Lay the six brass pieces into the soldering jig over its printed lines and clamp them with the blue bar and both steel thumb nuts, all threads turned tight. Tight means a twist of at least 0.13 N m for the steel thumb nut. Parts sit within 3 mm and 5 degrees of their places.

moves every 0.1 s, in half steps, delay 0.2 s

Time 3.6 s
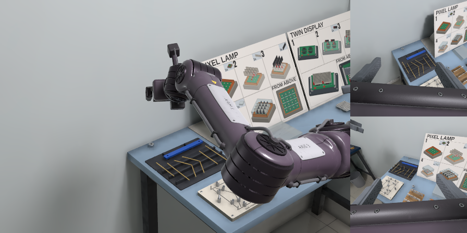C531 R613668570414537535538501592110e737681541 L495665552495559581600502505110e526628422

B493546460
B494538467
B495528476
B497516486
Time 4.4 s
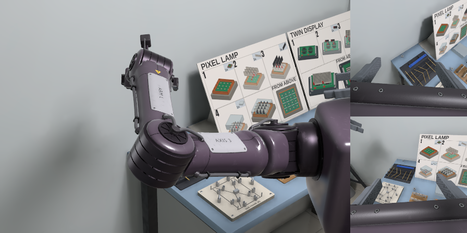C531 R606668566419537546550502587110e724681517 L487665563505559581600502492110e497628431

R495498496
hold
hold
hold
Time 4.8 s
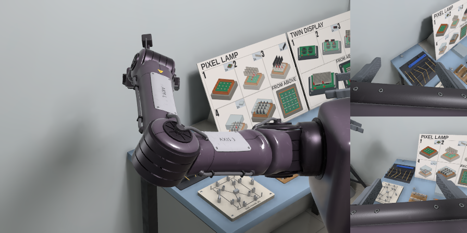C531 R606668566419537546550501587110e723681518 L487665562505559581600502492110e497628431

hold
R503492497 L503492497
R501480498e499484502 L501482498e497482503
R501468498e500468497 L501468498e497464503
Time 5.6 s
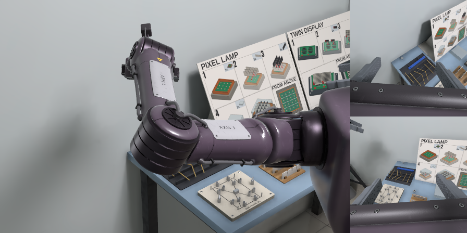C531 R606658566419537546550501587110e723672518 L487655562505559581600502492110e497619431

R501456498e499458502 L501454498e497456503
R501454498e499458502 L501454498e499456504
R503458497e500460500 L503458497e499458502
R503458497e500460500 L503458497e499460502
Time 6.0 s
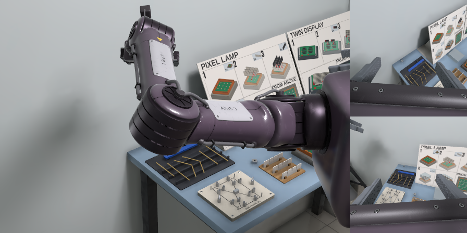C531 R606648566419537546550501587110e723662519 L487645562505559581600502492110e497610431

R503458497e500460500 L503458497e497460503
R504460498e501460498 L501458498e497458503
R501468498e502464494 L503466500e497460503
R501480498e503476493 L503478497e497470503
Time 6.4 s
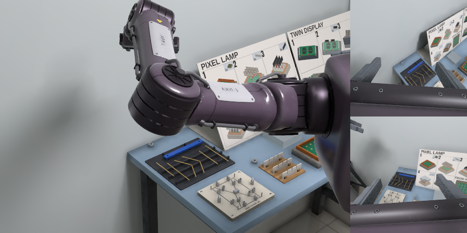C531 R606639565419537546550501587110e723652519 L487636562505559581600502492110e497600431

L503492497
hold
hold
hold
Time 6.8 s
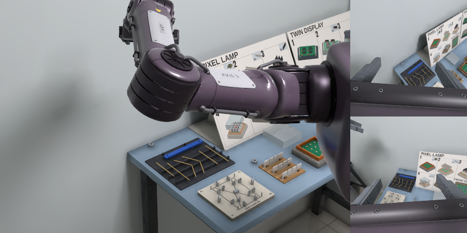C531 R606636566419537546550501587110e723649518 L487634562505559581600502492110e497597431

hold
L506516499500496500460
L509538505498490499460
L512564510496486499460
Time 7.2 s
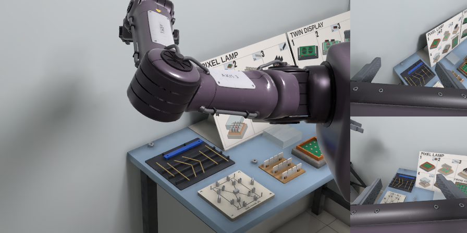C531 R606636566419537546550501587110e723649518 L487636563504559581600502494110e497597431

L516584513494482498500
L516592515494478498460
L517594514494478498460
L518594512494480498460
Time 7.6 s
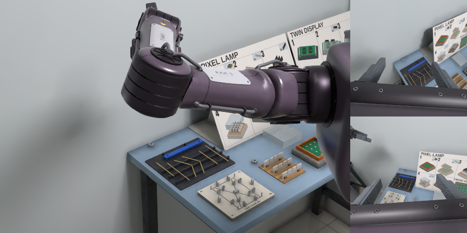C531 R606636566419537546550501587110e723649518 L490653566494562578600500507077e492598437

L517594514494478498460
L517594514494478498464
L517594511494480498500
L517594511494478498500
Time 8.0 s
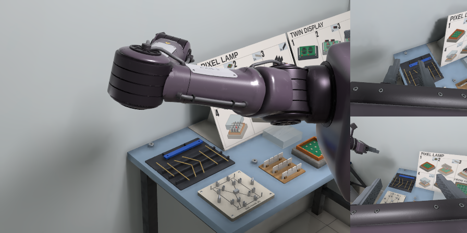C531 R606636566419537546550501587110e723649518 L493675570483566573597499523020e485603450

L516594513496478499500
L518594512496480499500
L518594512494478498500
L518594512493478499500
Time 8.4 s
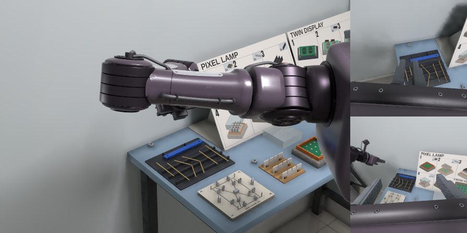C531 R606636566419537546550501587110e723649518 L496697573473569567592498539013e479616466

L518594512494480498500
L518592512494480498500
L517588511494480498500
L514568508496484499500
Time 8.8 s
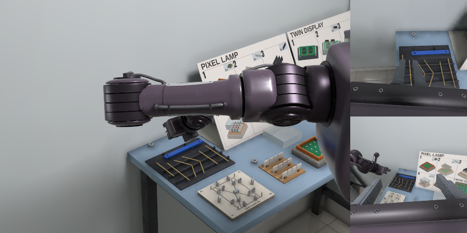C531 R606636566419537546550501587110e723649518 L500719577464573558584499554013e479634480

L509546505497488500500
L506522499e509518520
hold
hold
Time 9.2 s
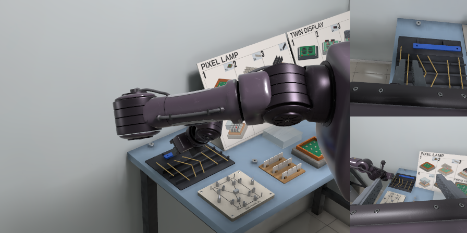C531 R606636566419537546550501587110e723649518 L502730578459575552579500561013e482643486

hold
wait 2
L503496500
hold
L501496498
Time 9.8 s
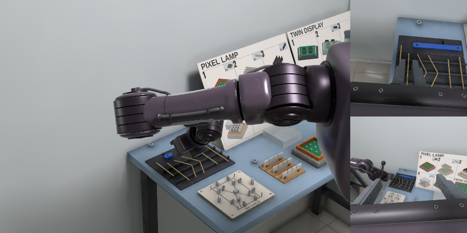C531 R606636566419537546550501587110e723649518 L502730578459575552579500561013e482643486

hold
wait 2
L500516500495500496500
L499534504492500494500
L498546506491500492500
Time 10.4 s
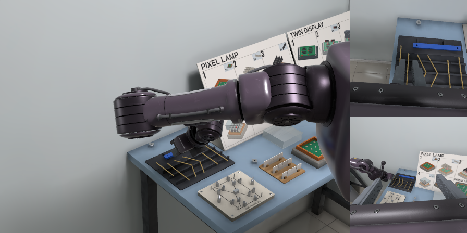C531 R606636566419537546550501587110e723649518 L502731578460576551579500561013e482644487

L496550505489500491500
L497544503491500492500
L499534502495500496500
L501526498498500499500
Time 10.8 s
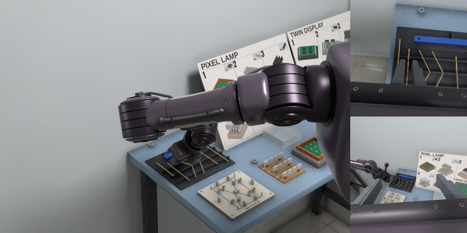C531 R606636566419537546550502587110e723649518 L501743580465582545579500561013e485648490

L501520498
L501512498
hold
hold
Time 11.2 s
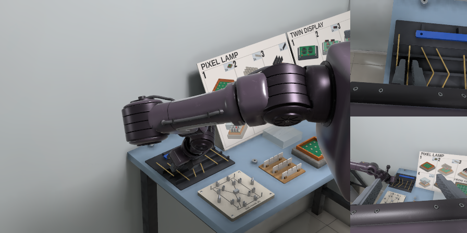C531 R606636566419537546550501587110e723649518 L501747580466583545579500561013e486651491

L500496497500500500488
hold
L501498498
hold
hold
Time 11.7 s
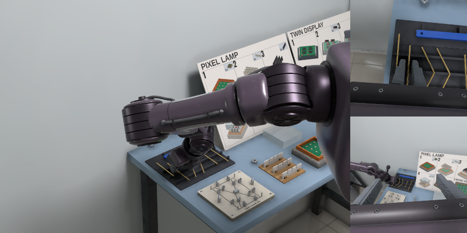C531 R606636566419537546550501587110e723649518 L501747580466583545579500561003e486651491

hold
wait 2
L501478498
L505456494
L527450476
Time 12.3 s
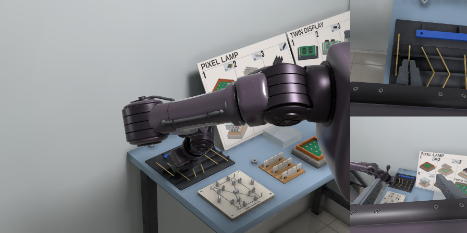C531 R606636566419537546550501587110e723649518 L501745580466583545579500561002e485650491

L550456453
L566472437
L572488432
L576496431
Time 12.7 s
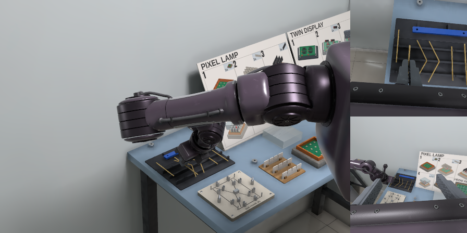C531 R606636566419537546550501587110e723649518 L511736571466583545579500561002e483646488

L576498431
L572498432
L567500439
L550510453
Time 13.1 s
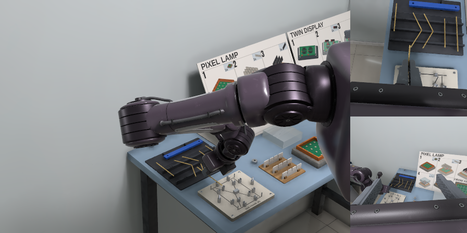C531 R606636566419537546550501587110e723649518 L529736555466583545579500561002e485651488

L531522468e513518513
L515530484
L507530495
L501518498
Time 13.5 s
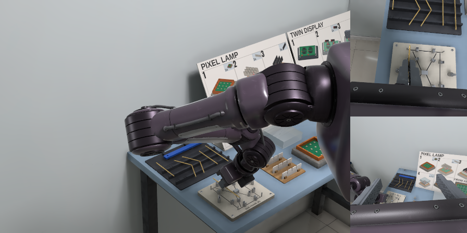C531 R606636566419537546550501587110e723649518 L535741549465583545579500561002e487655490

hold
L500500497
hold
hold
